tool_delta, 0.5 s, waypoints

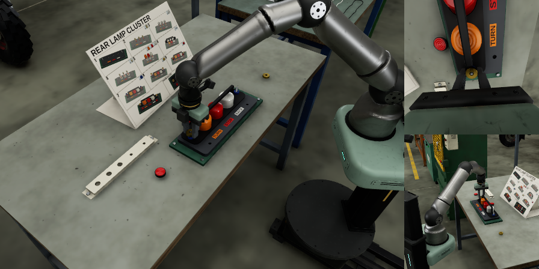R -33 749 724, 0 100 0, 78 0 -62, 26. Base. Camera 810, 0 73 69, 100 -1 0

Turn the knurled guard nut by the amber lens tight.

R500500500500500539490 B500500500
